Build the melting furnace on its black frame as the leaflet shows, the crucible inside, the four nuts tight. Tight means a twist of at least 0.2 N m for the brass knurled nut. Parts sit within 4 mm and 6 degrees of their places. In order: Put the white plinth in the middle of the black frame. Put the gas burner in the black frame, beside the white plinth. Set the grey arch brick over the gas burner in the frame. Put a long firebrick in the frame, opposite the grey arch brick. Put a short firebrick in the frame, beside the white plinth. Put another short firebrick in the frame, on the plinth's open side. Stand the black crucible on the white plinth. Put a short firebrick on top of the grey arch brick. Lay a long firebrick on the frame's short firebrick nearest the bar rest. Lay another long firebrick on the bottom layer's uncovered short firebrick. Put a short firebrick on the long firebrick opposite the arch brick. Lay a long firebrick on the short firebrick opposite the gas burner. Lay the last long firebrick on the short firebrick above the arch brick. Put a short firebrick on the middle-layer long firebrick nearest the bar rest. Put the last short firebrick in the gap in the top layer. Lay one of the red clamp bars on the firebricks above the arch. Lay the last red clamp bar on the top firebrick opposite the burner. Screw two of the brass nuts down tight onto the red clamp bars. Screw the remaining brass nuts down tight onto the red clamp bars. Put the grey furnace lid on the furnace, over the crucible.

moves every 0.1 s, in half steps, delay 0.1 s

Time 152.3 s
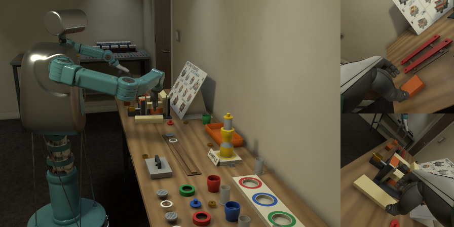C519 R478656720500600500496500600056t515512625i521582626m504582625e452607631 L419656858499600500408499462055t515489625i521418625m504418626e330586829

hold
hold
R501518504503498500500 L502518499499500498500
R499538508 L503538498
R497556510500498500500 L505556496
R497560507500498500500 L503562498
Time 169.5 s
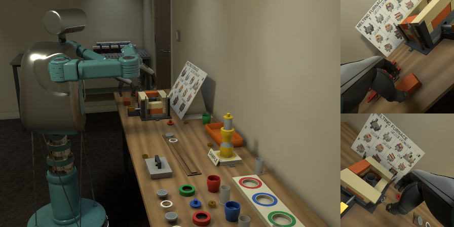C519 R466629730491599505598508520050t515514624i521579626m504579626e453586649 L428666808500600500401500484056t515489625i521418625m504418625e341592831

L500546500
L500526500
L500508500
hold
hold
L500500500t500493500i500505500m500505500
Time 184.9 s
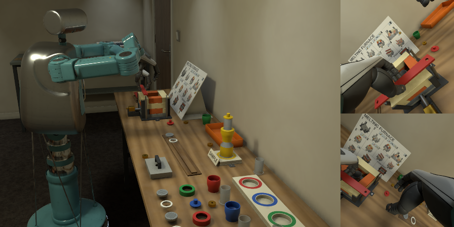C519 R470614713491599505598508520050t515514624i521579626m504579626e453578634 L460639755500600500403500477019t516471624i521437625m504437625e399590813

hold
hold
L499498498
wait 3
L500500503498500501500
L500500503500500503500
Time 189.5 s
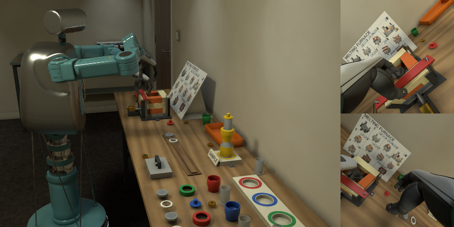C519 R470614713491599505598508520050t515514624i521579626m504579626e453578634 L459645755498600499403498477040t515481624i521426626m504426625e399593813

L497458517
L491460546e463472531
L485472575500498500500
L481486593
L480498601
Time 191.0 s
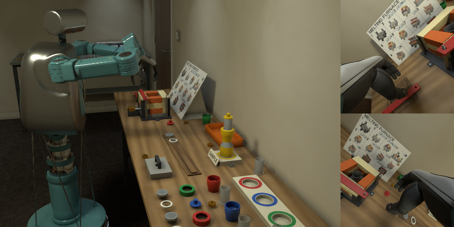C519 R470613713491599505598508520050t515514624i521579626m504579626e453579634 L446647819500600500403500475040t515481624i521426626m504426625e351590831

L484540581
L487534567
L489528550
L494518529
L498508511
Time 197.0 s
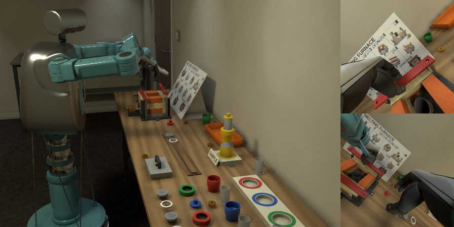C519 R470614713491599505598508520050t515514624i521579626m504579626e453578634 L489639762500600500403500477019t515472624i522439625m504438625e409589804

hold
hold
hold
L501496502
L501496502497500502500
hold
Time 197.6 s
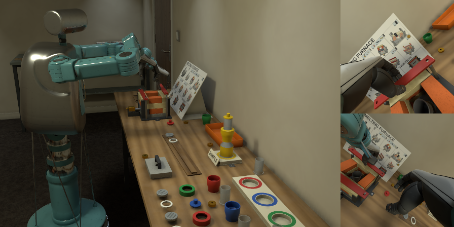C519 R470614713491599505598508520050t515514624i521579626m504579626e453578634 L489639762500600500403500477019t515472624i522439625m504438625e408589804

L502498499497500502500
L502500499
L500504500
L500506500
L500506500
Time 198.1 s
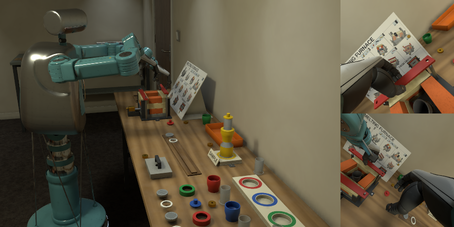C519 R470614713491599505598508520050t515514624i521579626m504579626e453578634 L489640761498600498403498477019t515472624i522439625m504438625e409590804

L500508500
L499508498
L500506500
hold
L498498501
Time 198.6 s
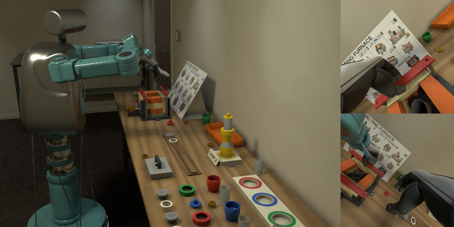C519 R470614713491599505598508520050t515514624i521579626m504579626e453578634 L489642761498600498403498477019t515472624i522439625m504438625e409591804

Lt503482495i499513496
hold
L500500500
L500504500
L500508500
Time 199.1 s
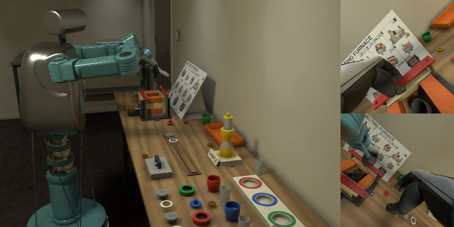C519 R470614713491599505598508520050t515514624i521579626m504579626e453578634 L489642762498600498403498477019t516472624i522439626m504438625e409591804

L500508500
L499508498
L499506498
hold
hold
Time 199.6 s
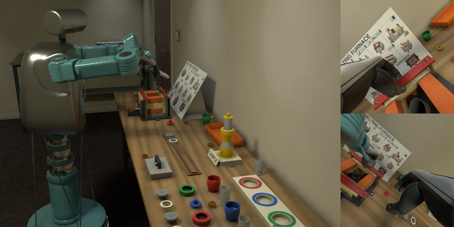C519 R470614713491599505598508520050t515514624i521579626m504579626e453578634 L489645761498600498403498477019t516472624i522439626m504438625e409592804

hold
L500500500t501491498i499507498m500502500
Lt501500500i500501500m500501500
Lt500501500i500499500m500499500
Lt500501500i500498500m500498500
Lt500502500i500498500m500497500
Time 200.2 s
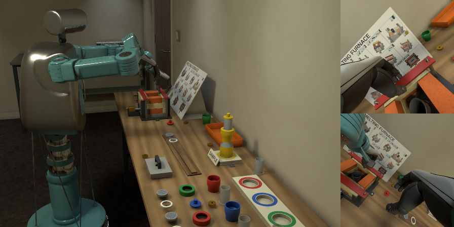C519 R470613713491599505598508520050t515514624i521579626m504579626e453578634 L489645761498600498403498477022t516474625i522437626m504436625e409592804

Lt500503500i500497500m500497500
Lt500505500i500493500m500494500
Lt499503500
L500500500t499501500
hold
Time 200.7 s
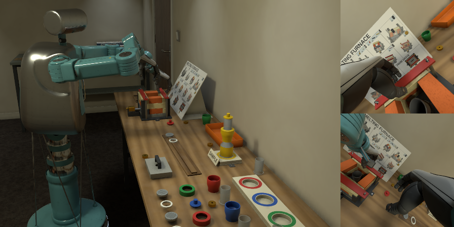C519 R470614713491599505598508520050t515514624i521579626m504579626e453578634 L489645761498600498403498477033t515478625i522430626m504430626e409592804

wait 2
L500488500
L500468500
L485452496
L459444491e484468519
L436448487e476468528
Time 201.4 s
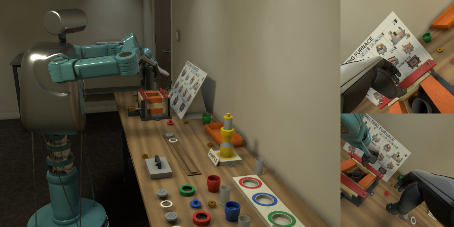C519 R470614713491599505598508520050t515514624i521579626m504579626e453578634 L487638761498600498403498477033t515477625i522429626m504430626e407588806

L425460482e476476525
L434472484e480484520
L446480487
L465488493
L485496496
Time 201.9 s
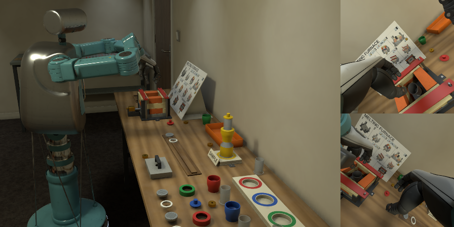C519 R470614713491599505598508520050t515514624i521579626m504579626e453578633 L470629757499600498403498477033t515477625i522429626m504430626e402584811

hold
hold
L500500500
hold
B501496498
B504489494
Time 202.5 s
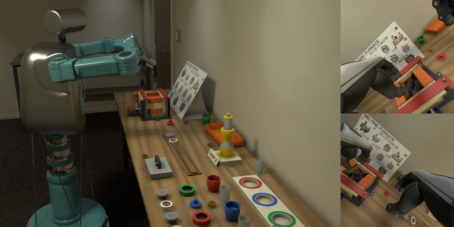C519 R470613713491599505598508520050t515514624i521579626m504579626e453578633 L470629756498600498403498477033t515477625i522429626m504430626e402584810

B507481489
R504502495500500500500 B509473485
B511465482
B513458478
B514452475
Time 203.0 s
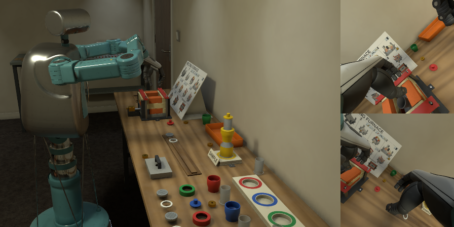C519 R480614691491599505599508514050t515514624i521579626m504579626e458578612 L482629734498600498401498483033t515477625i522429626m504430626e418584792

B516447472
B517443470
B518439468
B519436466
B520435465
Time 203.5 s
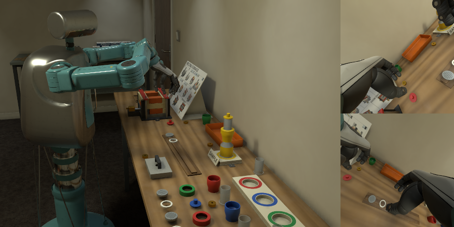C519 R495614645492599507600508502050t515514624i521579626m504579626e464578569 L502629688498600498400498495033t515477625i522429626m504430626e445584753

B520434465
B519434465
B519436466
B519438467
B518441469
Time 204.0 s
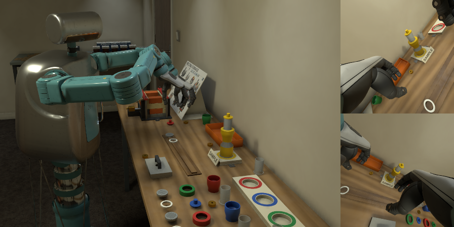C519 R505614592493599508599508489050t515514624i521579626m504579626e464578522 L518629634498600499400498508033t515477625i522429626m504430626e470584706

B516446471
R498498501 B515451474
B513456477
B512462480
B510470483
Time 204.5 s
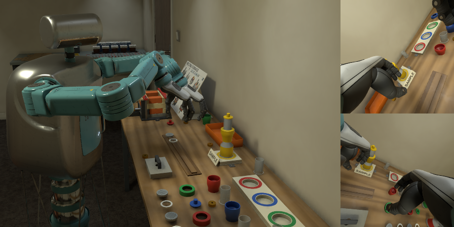C519 R508614553494599509598508480050t515514624i521579626m504579626e460578487 L525629593498600499402498518033t515477625i522429626m504430626e484584670

B507478488
B505485492
B502493496
hold
hold
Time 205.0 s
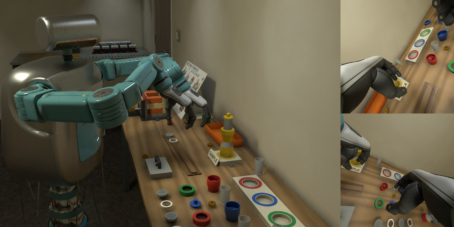C519 R508614542494599509597508477050t515514624i521579626m504579626e459578478 L526629582498600499402498521033t515477625i522429626m504430626e488584660

hold
hold
R507514490500506500500t500501500i500498500m501498500 L494500519500508500500
R517528483499514498500t500502500 L488500545500518500500t500505500i499495500m500495500
R527544473497522500500t500508499i500494499m500496499 L483500572500526500500
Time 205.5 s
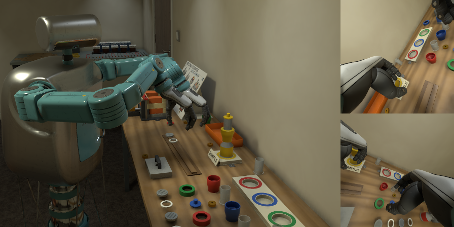C519 R509616541495599509596507472048t515515624i521577626m504578626e459580478 L525629587498600499404498526034t515478625i522429626m504429626e485584666

R534554465496528498500t500501500i500499500m500499500 L479502587500534500500t500504500
R538562457496534498500t500507499i500495499m500496499 L482508595502538499500
R540564456496536498500t500499500i500501500m500499500 L493516596500540497500
R541566458494536499500m500500499 L509528595500540500500
R543568457494534499500m500501500e509526516 L524540591500540500500
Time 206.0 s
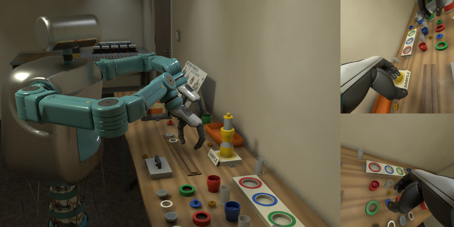C519 R520632530498600506583505445040t515519624i521574625m504575625e460588479 L522632611499600500418499557042t515482625i521424626m504425626e468588689

R543568457494534499500m500501500e508526519 L540554582500538500500e463510531
R542566455496534498500e509528523 L554564574502536499500
R540566456496536498500 L565566566500532497500
R540564456494534499500 L568570560500530497500
R539560462494530499500 L563568553502528499500
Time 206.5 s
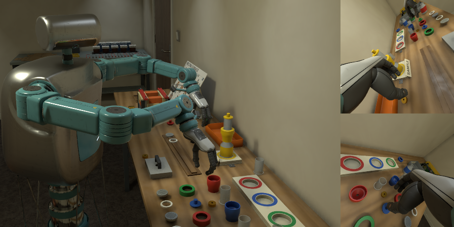C519 R531650519499600502562502422042t515518624i521575625m504575625e463595486 L536648630499600500439500579042t515482625i521424626m504425626e465592691

R533552467496528498500 L558560547502526499500
R524540472496522498500 L546546536500520497500
R518528480497516500500 L532534527500514497500
R510516490 L518518514
R503506498 L506506505
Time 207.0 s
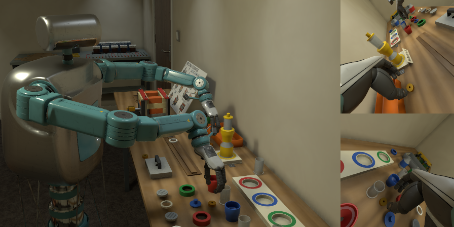C519 R537659513499600500547500412042t515518624i521575625m504575625e465600494 L547659638500600500452500588042t515482625i521424626m504425626e472598684

hold
hold
hold
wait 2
R498518501 L502518499500502500500
R497536502 L502538496
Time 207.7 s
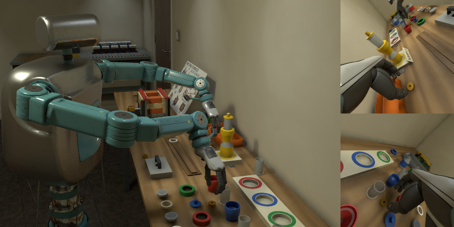C519 R537660512500600500548500412042t515518624i521575625m504575625e464601494 L547659638500600500452500588042t515482625i521424626m504425626e472599683

R495554504 L502556496
R497560502 L502560496
R498556501e497524512 L499556498
R501546502500500497500e498516511 L500546500
R500526500 L500528500
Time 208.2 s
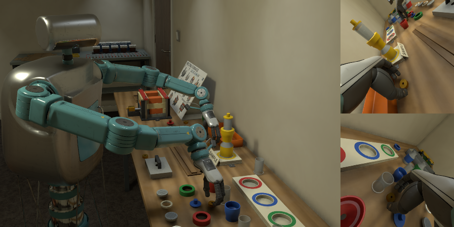C519 R536673513500600500548500412042t515518624i521575625m504575625e464608497 L547673637500600500453500588042t515482625i521424626m504425626e473606680

hold
R500500500
hold
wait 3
R500498503
hold
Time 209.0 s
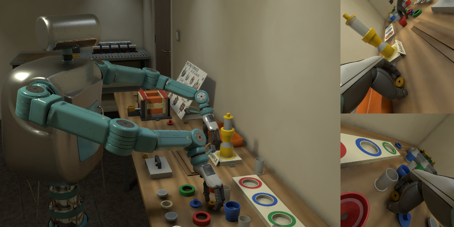C519 R536676513501600500547500412042t515518624i521575625m504575625e464608497 L547676637500600500453500588042t515482625i521424626m504425626e474606679

hold
hold
Rt500504500i500496500m500495500 Lt500493500i500507500m500506500
hold
Rt500504500i500496500 Li500507500
Rt500504500i500496500m500495500 Lt500495500i500508500m500506500
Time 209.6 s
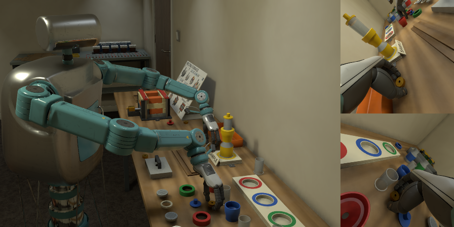C519 R536675513501600500547500412036t515521624i521572625m504571625e464608497 L547676637500600500453500588031t515476625i521430626m504430626e474606679

Ri500496500 Lt500495500i500507500m500506500
Rt500503500i500496500m500495500 Li500508500m500506500
Rt500503500i500496500m500495500 Lt500500499i500503499m500506500
Rt500503500i500496500m500495500 Lm500506500
Rt500503500i500496500m500495500 Lm500506500
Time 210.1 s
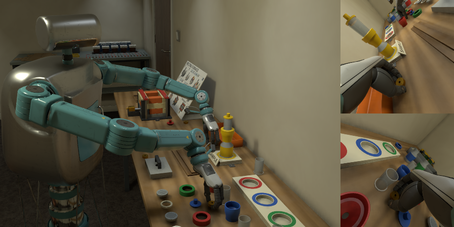C519 R536675513501600500547500412026t515525624i521566625m504565625e464608497 L547676637500600500453500588022t515475625i521437626m504438626e474606679

Rt500504500i500496500m500495500 Lt500499500m500506499
Rt500499500i500495500m500501500 Lt500495499i500504499m500501499
Rt500503499i500499499m500500499 Lt500491499i500505499
Rt500508498i500497499m500499499
Rt500510498m500497499 Li500505499m500502499
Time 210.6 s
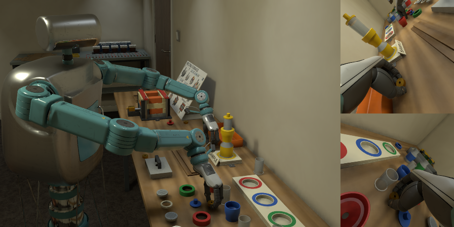C519 R536675513501600500547500412023t515526624i521563625m504563625e464608497 L547676637500600500453500588020t515474624i521438626m504440626e474606679

R500498500t500506499i500498499m500498499 L500496500
R500494500i500496499m500497499 L500492500
R500484500 L500484500t501493498
R499474498 L500474500
R490460500 L500456500t501492498i499506498
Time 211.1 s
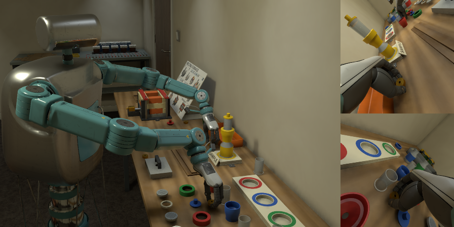C519 R536673513501600500548500412021t515527624i521563625m504562625e464607496 L547673637500600500453500588020t515474624i521438626m504440626e473605680

R474444504 L500432500e495466516
R458434511 L500414500e497456517
R442434512 L500404500
R441438513t501507498 L500402500
R445444513t501508498i500496499m500497499 L500400500t501491498m501503499
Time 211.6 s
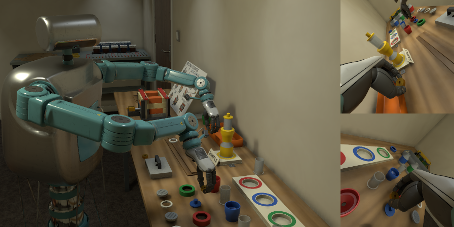C519 R526658515501600500548499412021t515527624i521563625m504562625e462600485 L547653637500600500453500588020t515474624i521438626m504440626e472595684

R454454511i500495499e494476477 L499406498i500507498
R464466509t500508498m500496499e497474485 L500418500
R478478504e499478491 L500432500
R490490503t500505499i499497499m500497499e500488497 L502448499
L502466499
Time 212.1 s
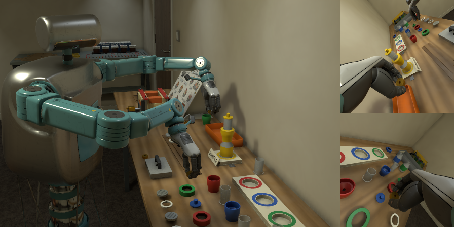C519 R517648517501600500548499412020t516528624i521563625m504562625e461595481 L547631637500600500453500588020t515474624i521438626m504440626e472588685

Lt502490498
hold
R500500500
L500500500
B500500501
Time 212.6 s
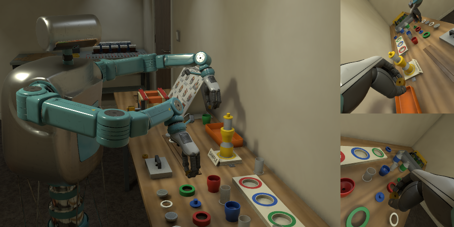C519 R517648517501600500547500412021t516527624i521563625m504562625e461595481 L547629637500600500453500588020t515474624i521438626m504440626e472588684

B500500509
B500500523
B500500538
B500501551
B500500560
